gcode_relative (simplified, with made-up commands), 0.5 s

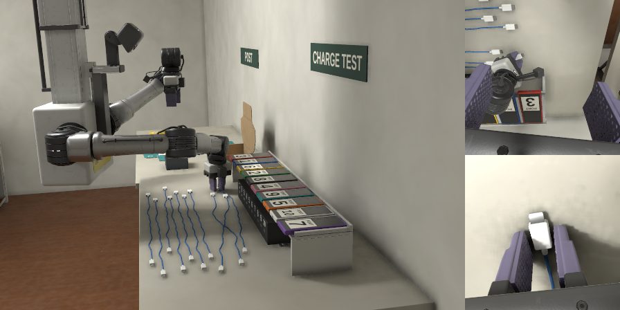R 496 138 15, -6 9 -99, 84 54 0, 25. L 330 207 347, 0 0 -100, 0 100 0, 94. Base. Camera 685 -1866 613, -6 97 -23, 100 5 -3

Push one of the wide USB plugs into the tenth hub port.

T1 G91 G1 X0.0 Y0.0 Z0.0 A0.0 B0.0 C0.0 S0.0
